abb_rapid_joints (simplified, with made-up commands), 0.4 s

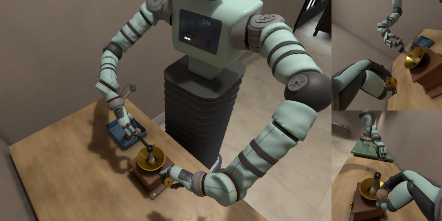R joints 42 33 -47 94 90 -58 24, 444 5 1037, -26 39 -88, 69 72 12, 21, tips 12 17 104, 19 51 105, 5 50 105. L joints 83 59 -126 77 22 52 22, 514 228 1034, 25 -38 -89, -16 89 -42, 20, tips 13 -22 104, 20 -55 105, 5 -54 105. Torso joints 412. Base. Camera 729 417 1653, -52 -47 -72, -66 75 -1
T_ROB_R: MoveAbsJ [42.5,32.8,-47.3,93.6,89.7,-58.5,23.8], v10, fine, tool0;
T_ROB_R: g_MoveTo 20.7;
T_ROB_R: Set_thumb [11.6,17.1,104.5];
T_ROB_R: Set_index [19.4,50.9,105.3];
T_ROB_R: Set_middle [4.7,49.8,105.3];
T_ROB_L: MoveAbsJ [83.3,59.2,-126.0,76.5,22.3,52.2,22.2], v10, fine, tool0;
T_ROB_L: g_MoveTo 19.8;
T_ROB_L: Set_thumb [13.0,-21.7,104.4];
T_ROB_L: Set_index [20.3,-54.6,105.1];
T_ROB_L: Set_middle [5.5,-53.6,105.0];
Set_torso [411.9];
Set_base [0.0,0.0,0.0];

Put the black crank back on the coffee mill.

T_ROB_R: MoveAbsJ [43.9,32.8,-48.2,93.3,89.9,-60.1,25.6], v20, fine, tool0;
T_ROB_R: g_MoveTo 5.6;
T_ROB_R: Set_thumb [12.7,39.0,98.5];
T_ROB_R: Set_index [18.3,40.9,102.2];
T_ROB_R: Set_middle [4.4,39.8,100.8];
T_ROB_L: MoveAbsJ [83.3,59.3,-126.0,76.6,22.3,52.1,22.2], v10, fine, tool0;
T_ROB_L: g_MoveTo 4.9;
T_ROB_L: Set_thumb [15.4,-40.6,98.4];
T_ROB_L: Set_index [18.3,-43.5,101.2];
T_ROB_L: Set_middle [5.3,-46.8,102.3];
Set_base [0.1,0.0,0.0];
